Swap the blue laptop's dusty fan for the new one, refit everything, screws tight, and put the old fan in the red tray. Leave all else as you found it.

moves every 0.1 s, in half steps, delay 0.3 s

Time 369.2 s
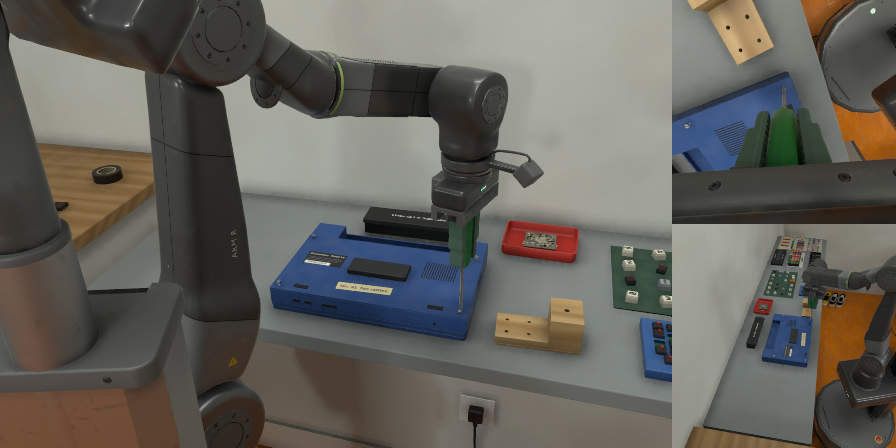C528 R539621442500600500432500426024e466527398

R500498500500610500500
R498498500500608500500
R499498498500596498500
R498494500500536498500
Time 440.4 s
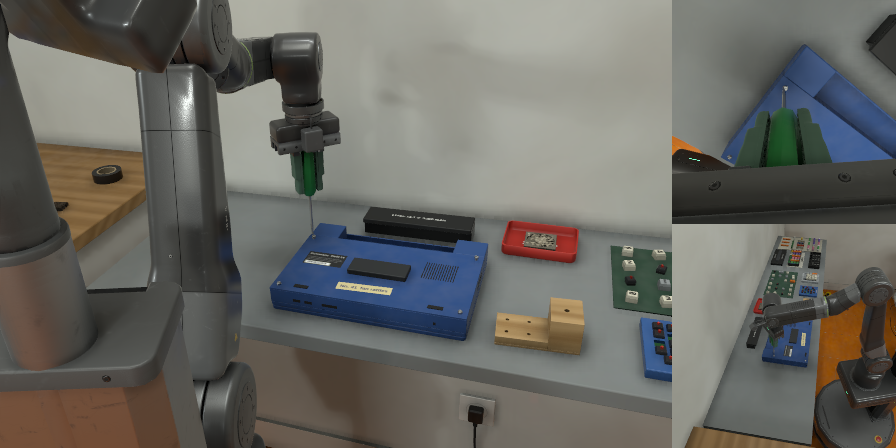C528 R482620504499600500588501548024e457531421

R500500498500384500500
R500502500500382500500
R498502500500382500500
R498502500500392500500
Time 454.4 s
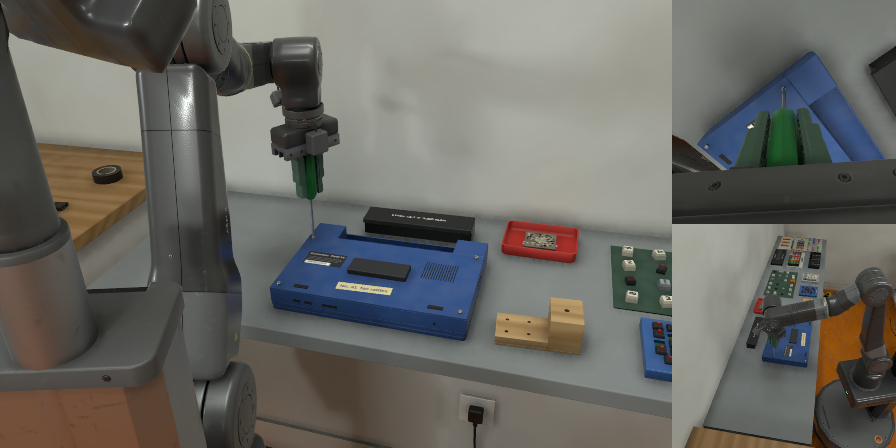C528 R482622504500600500585500552024e456531421

R499498498500610502500
R499498498500610502500
R498496500500598500500
R498494500500538500500
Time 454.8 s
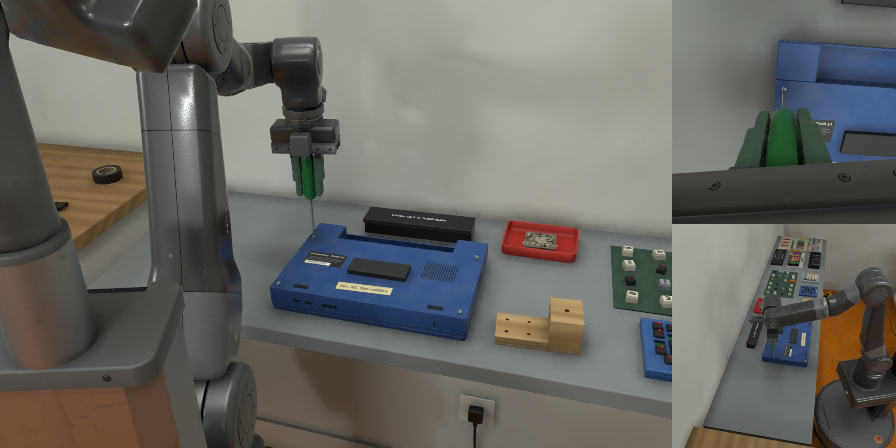C528 R483622504500600500596500472024e456531421

R498492500500468502500
R499492498501420502500
R501494496502396500500
R501496496500386500500
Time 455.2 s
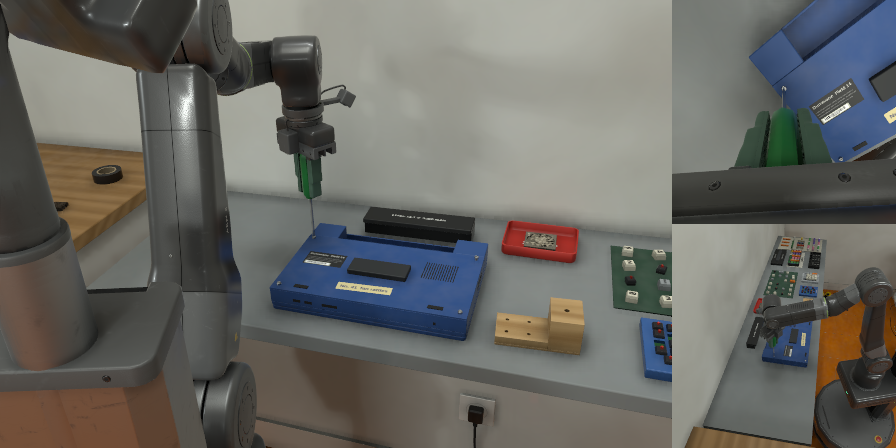C528 R482621504500600499562499422024e456531421

R499498498500384500500
R499500498500384500500
R500498498500384498500
R500498498500384498500
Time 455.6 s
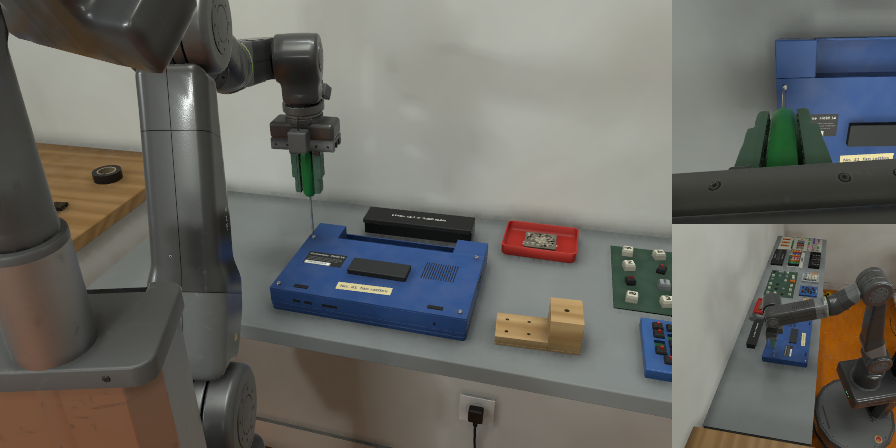C528 R482620504499600500599501483024e457531421

R499498498500382500500
R499498498500382500500
R500500498500384500500
R500500500500384500500
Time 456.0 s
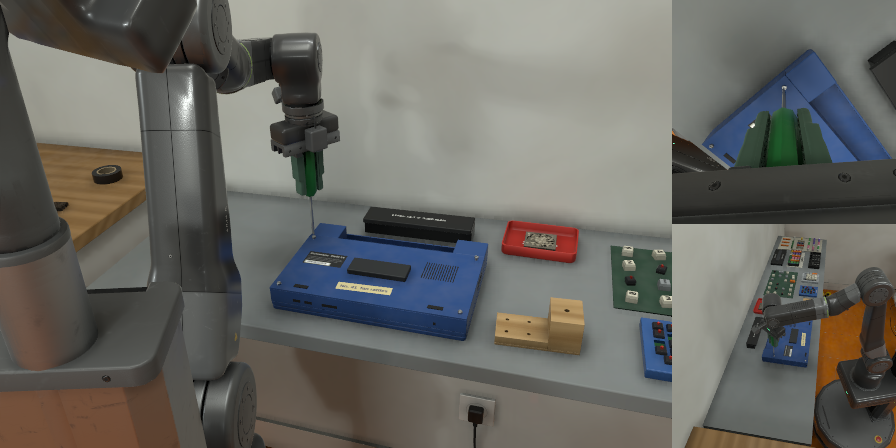C528 R482620504500600500575500566024e456531421

R498502500500384500500
R498502500500384500500
R498502500500392500500
R501504496502432500500
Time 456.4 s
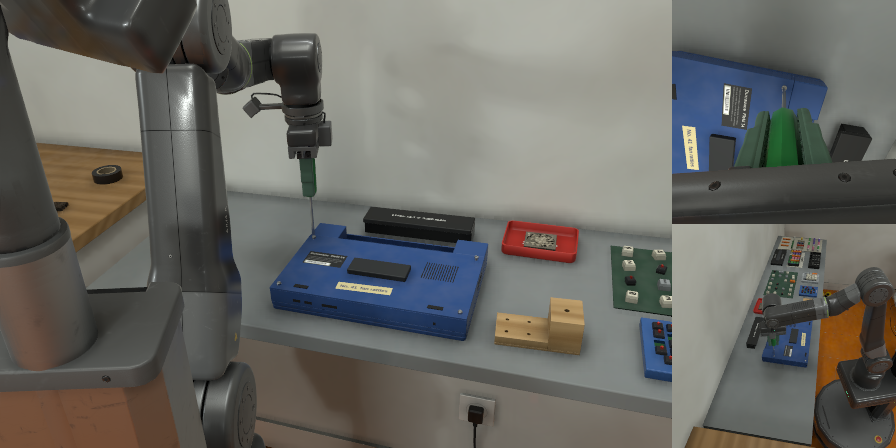C528 R483620504500600500495500600024e456531421

R504504493
R506504493
R503504495498500500500
hold
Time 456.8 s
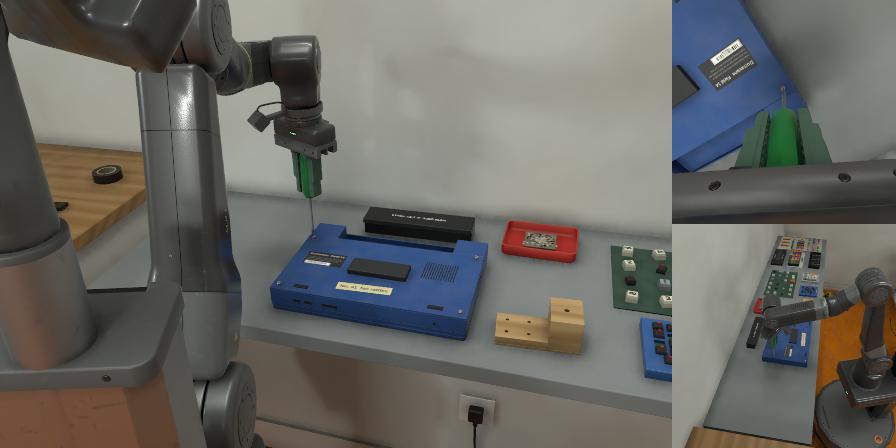C528 R482621504500600500429500571024e456531421

R501500496
R501500496498510500500
R499500498498548500500
R498498500498588500500
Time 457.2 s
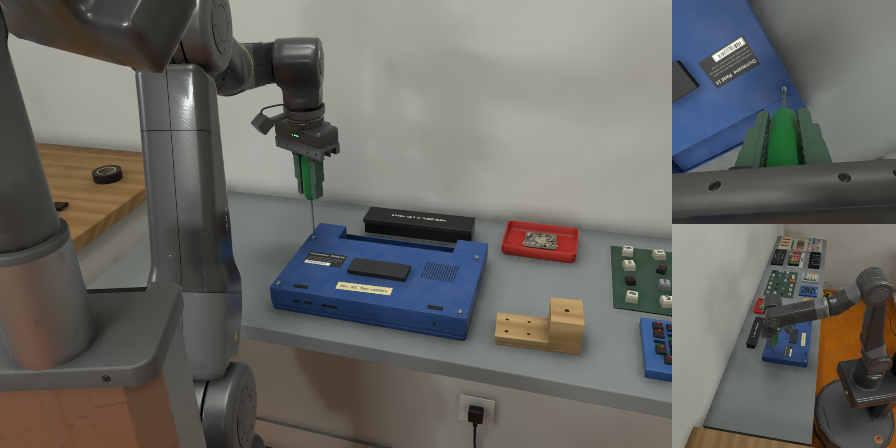C528 R483622504500600501428499569024e457531420

R498498500498606500500
R498498500498610500500
R499498498500610500500
R499498498500608500500
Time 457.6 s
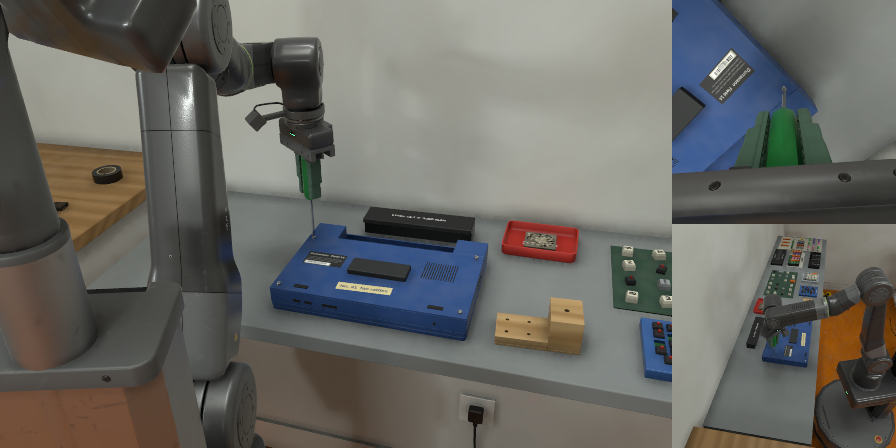C528 R483622504500600500457500590024e457531421

R499498498500608500500
R498498500498610500500
R499498498500610502500
R499500498500610502500
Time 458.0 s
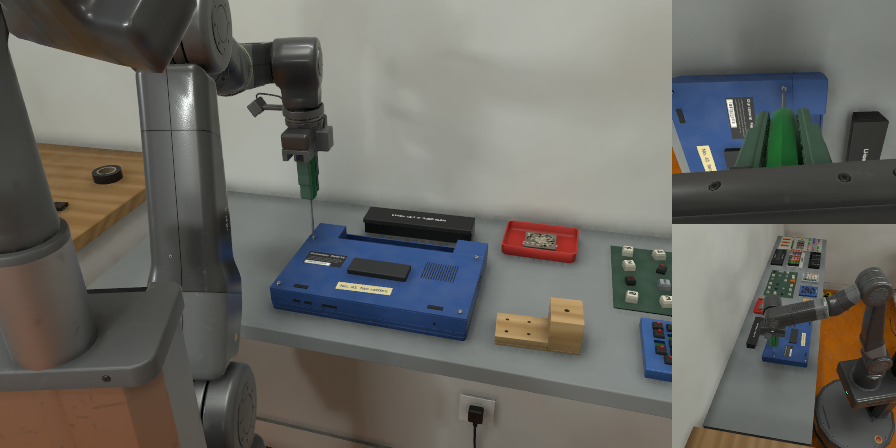C528 R483622504500600500538500592024e457531421

R499500498500610500500
R498498500500608500500
R499498498500608502500
R499498498500610502500
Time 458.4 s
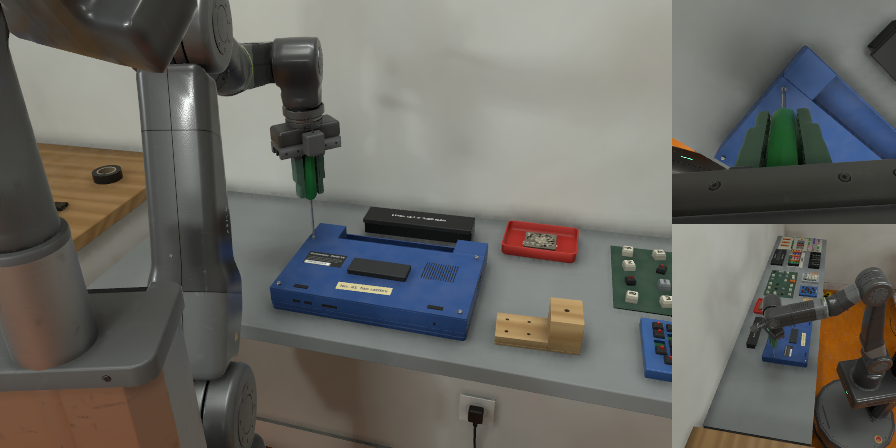C528 R483622504500600500590500543024e457531421

R499498498500610500500
R498496500500598500500
R499494498501538502500
R499492498501468502500
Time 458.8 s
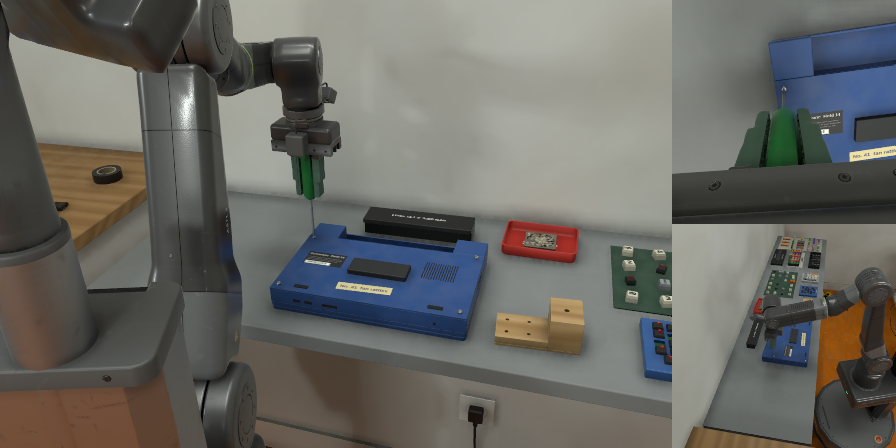C528 R483622504500600500588500452024e457531421

R499492498502420500500
R500494498500396500500
R500496498500386500500
R500498498500384500500
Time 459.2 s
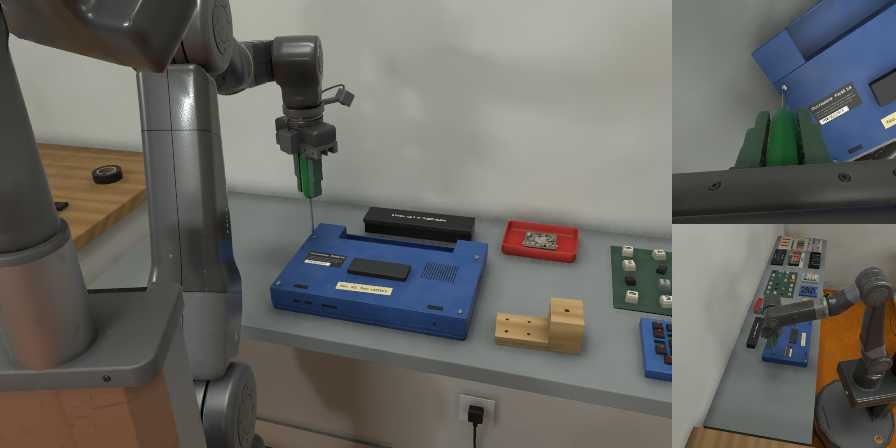C528 R482621504499600500571500429024e457531421

R499498498500384500500
R499500498500384500500
R499500498500384500500
R500498498502384500500
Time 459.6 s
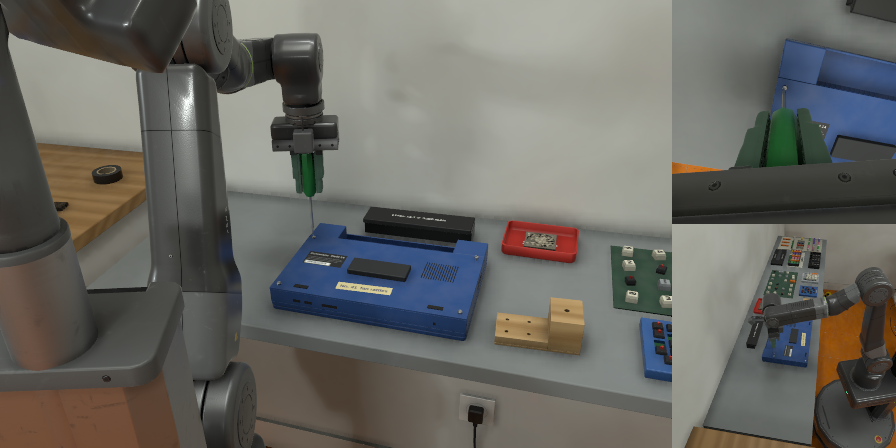C528 R482620504500600500600500505024e457531421

R500498498502382500500
R500498498500382498500
R498500500500384498500
R498502500500384500500
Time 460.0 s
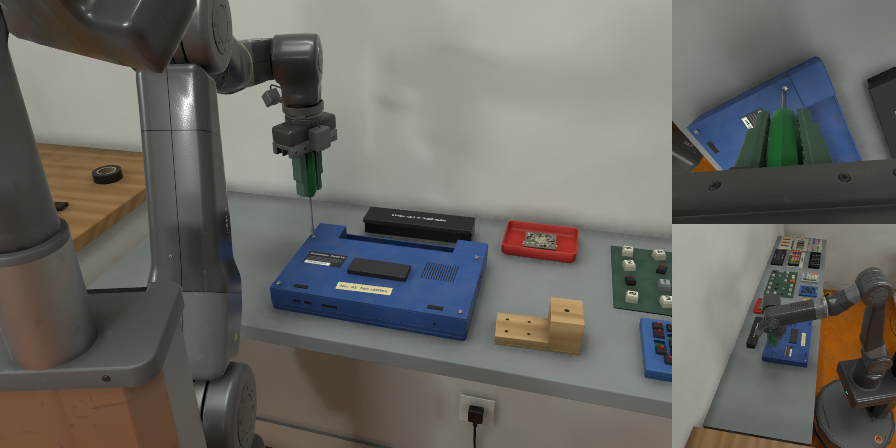C528 R482620504500600499567501574024e457531421

R498502500500384500500
R498502500500392500500
R501504496500432500500
R506504493
